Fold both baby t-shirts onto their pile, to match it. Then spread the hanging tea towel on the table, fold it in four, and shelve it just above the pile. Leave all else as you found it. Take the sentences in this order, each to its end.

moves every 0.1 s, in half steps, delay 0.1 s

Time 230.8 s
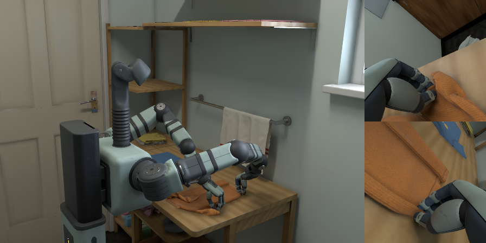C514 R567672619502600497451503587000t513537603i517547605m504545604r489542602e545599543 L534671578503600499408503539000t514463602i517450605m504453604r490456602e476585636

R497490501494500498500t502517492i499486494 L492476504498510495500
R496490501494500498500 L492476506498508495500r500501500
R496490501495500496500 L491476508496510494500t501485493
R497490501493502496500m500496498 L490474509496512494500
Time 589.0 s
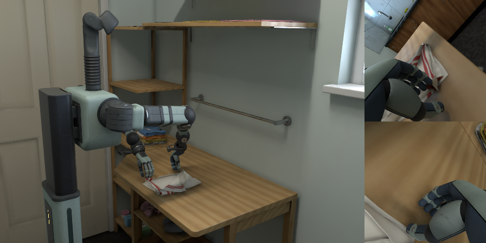C514 R493669684511598483457520588032t512517604i518562605m503562605r489562602e502583611 L455670659512598484439520577032t512482605i518438605m504439605r489438602e380611722

R502468501506504502500e510496484 L499470502505496504500
R503470499506504502500 L501472503505498504500
R504472499505504504500 L502472501505496504500
R512472496507508504500 L505470498507494504500
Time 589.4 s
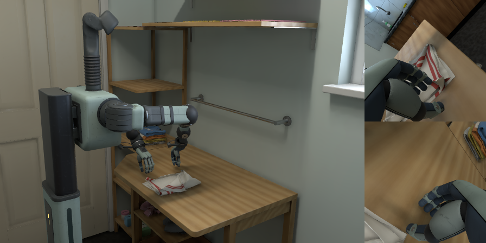C514 R493662685509599487459516590032t512517604i518562605m503562605r489562602e504581608 L455664660510599487437516576032t512482605i518438605m504439605r489438602e382608724

R518472491508514503500 L508470496506490506500
R530472481508516503500 L513470494506488506500
R539472473508516503500 L514470490505490504500
R548474466508518503500 L517470487505490504500
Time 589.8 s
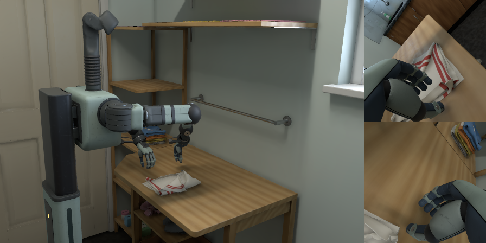C514 R497657683506599491467511594032t512517604i518562605m503562605r489562602e508579602 L457658660506599492431510572032t512482605i518438605m504439605r489438602e386605725

R551474462507518504500 L517472487507488504500
R555478457507516504500 L519474488507488504500
R555480456507516504500 L517476487507488504500e549494492
R551484456508518503500 L515482488506490506500
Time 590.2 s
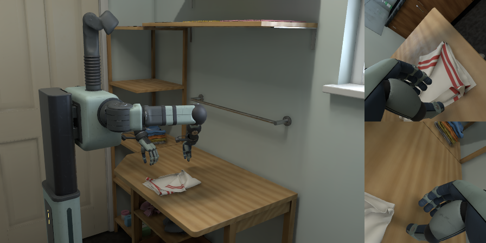C514 R508651676502600496478505598032t512517604i518562605m503562605r489562602e512577591 L460652658504600496425505566032t512482605i518438605m504439605r489438602e395603725

R546486459506516502500e509508448 L512486489504490506500
R541490459504514501500 L509490492503492503500
R538494462502512501500 L508492494502494501500
R538494464500512500500 L506494496500496500500
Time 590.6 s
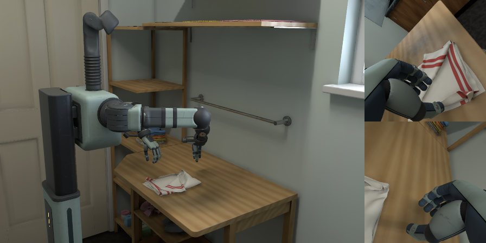C514 R519649667500600500490500600032t512517604i518562605m503562605r489562602e515577579 L463649656500600500421500561032t512482605i518438605m504439605r489438602e403601723

R538494464498512499500 L506494496500496500500
R536494462500512500500 L506494496501496498500
R536496462500512500500 L506496494501496498500
R536496462500512500500 L506496494500496500500
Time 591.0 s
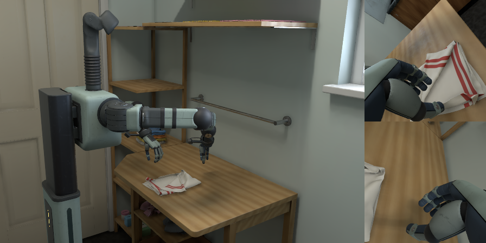C514 R527648660500600500499500600032t512517604i518562605m503562605r489562602e515576572 L465648655501600500419501558032t512482605i518438605m504439605r489438602e406601723

R536494462500512500500 L506496496500496500500
R534494461500512500500 L505496498500496500500
R534496461500512500500 L503496497500496500500
R534496461500512500500e500508475 L503496497500496500500
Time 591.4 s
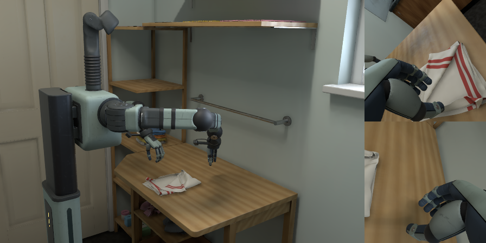C514 R535647652500600500508500600032t512517604i518562605m503562605r489562602e515575565 L467647654500600500417501556032t512482605i518438605m504439605r489438602e408600722

R533496459500512500500 L501496496500496500500
R531498458498512499500 L501496496500496500500
R533496459499512497500 L501496496500496500500
R531498458501512498500 L501498498500496500500
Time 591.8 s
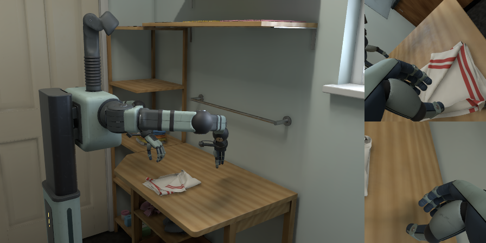C514 R543647643500600500517500599032t512517604i518562605m503562605r489562602e515576559 L468646653500600500416500554032t512482605i518438605m504439605r489438602e410600722

R528498461500510500500 L500500500500496500500
R517498474500506500500 L498500499
hold
hold
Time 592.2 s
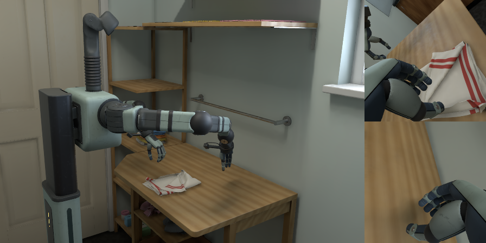C514 R549647636500600500524500597032t512517604i518562605m503562605r489562602e514575554 L468646653500600500414500551032t512482605i518438605m504439605r489438602e411600721

hold
hold
hold
R495498502 L497498501
L497498503
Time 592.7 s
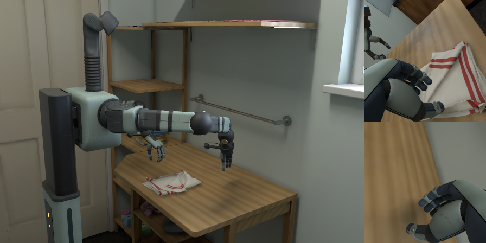C514 R549647636500600500524500597032t512517604i518562605m503562605r489562602e514575554 L468646653500600500414500551032t512482605i518438605m504439605r489438602e411600721

hold
hold
hold
L505502491i500501500r500501500
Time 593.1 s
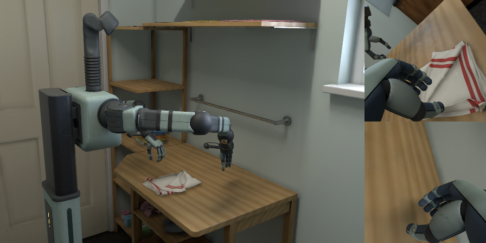C514 R549647636500600500524500597032t512517604i518562605m503562605r489562602e514575554 L468646653500600500414500552032t512482605i518438605m504439605r489438602e411600721

L513504486t500499500m500501500
L522506480
L526506479i500501500m500502500r500502500e527512477
L527508476i500501500
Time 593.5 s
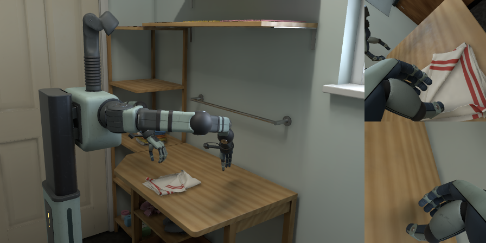C514 R549647636500600500524500597032t512517604i518562605m503562605r489562602e514575554 L471647651500600500414500551030t512482605i518439605m504439605r489438602e414601719

L530510474501500498500t500498500m500502500
L531514472t500496499r500501500
L533514471t501492498i500503499m500502499r500502500
L536514470t500499500i500502500m500501500
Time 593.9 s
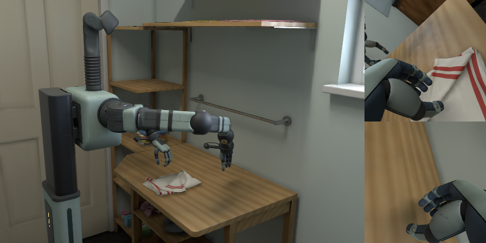C514 R549647636500600500524500597032t512517604i518562605m503562605r489562602e514575554 L478650646500600500414500552027t513480605i518440605m504441605r489440602e421603714

L538514469500502500500t500497500i500501500m500501500r500502500e533514467
L538516469t500492498i500504499m500503499e531514464
L538516469t500500501i500501500m500502500r500501500e529512465
L536516470t500499500m500501500r500501500e526508467
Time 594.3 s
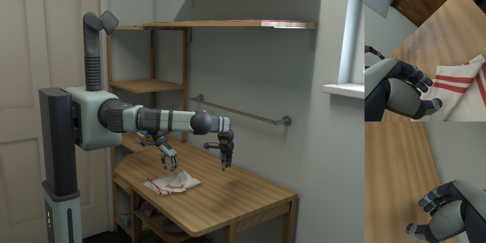C514 R549647636500600500524500597032t512517604i518562605m503562605r489562602e514575554 L485653640500600500415500552022t513477604i518442605m504442605r489442602e428605707

L535516472t500497499i500502500m500501500e526508467
L535518472t500503500i500501500m499500500e524508466
L535518472501502498500e524506466
L534518474i500499501m500499500e522504467
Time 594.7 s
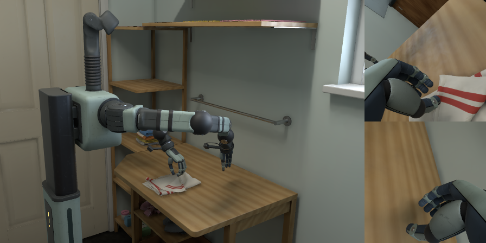C514 R549647636500600500524500597032t512517604i518562605m503562605r489562602e514575554 L494657633500600500415500552016t513472603i518445605m504444605r490443602e433607700

L532518475e519504469
L529516478e517504470
L526516479500502500500e516504472
L521514482
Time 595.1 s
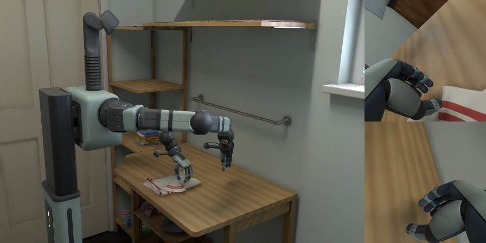C514 R549647636500600500524500597032t512517604i518562605m503562605r489562602e514575554 L502661627500600501415500553021t513477604i518443605m503444605r490443602e438608693

L518510485
L511504493
hold
hold
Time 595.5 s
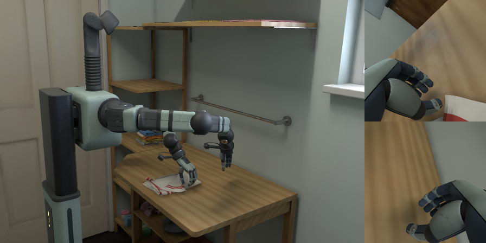C514 R549647636500600500524500597032t512517604i518562605m503562605r489562602e514575554 L506664624500600501416500554021t513477604i518443605m504443605r490443602e440608689

L496498501
hold
L496504499
L494508498
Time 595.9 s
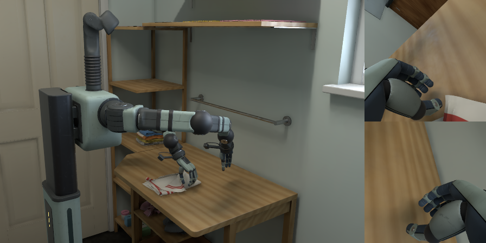C514 R549647636500600500524500597032t512517604i518562605m503562605r489562602e514575554 L506664624500600501416500554021t513477604i518443605m504443605r490443602e440608689

L494510498498500499500
L494508498
L494508498
L494510498
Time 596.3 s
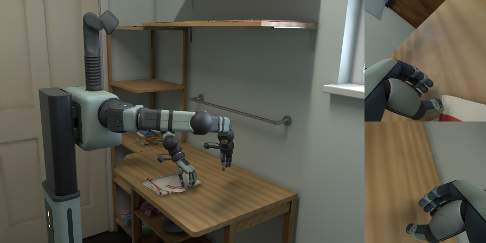C514 R549647636500600500524500597032t512517604i518562605m503562605r489562602e514575554 L506666624500600500416500554021t513477604i518443605m504443605r490443602e440609689

L494512498
L496510499
L496510499
L496510499
